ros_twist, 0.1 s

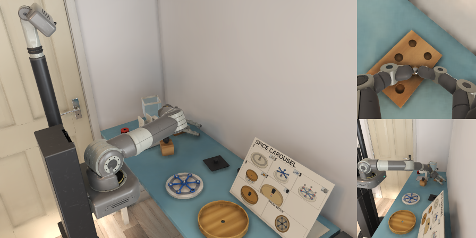R 725 542 18, 54 35 -76, 62 -78 8, 8, tips 0 -19 158, 30 124 157, 0 12 161, -30 125 157. Camera -187 -1023 1073, 44 76 -47, 85 -52 -5

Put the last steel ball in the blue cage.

twist: {linear: {x: -0.005, y: -0.006, z: 0.007}, angular: {x: 0.00, y: 0.00, z: 0.00}}
gripper: {position: 0.000}
thumb: {thumb_x: 0.000, thumb_y: 0.010, thumb_z: 0.001}
index: {index_x: 0.000, index_y: -0.050, index_z: 0.040}
middle: {middle_x: 0.000, middle_y: -0.021, middle_z: -0.008}
ring: {ring_x: 0.000, ring_y: -0.057, ring_z: 0.048}
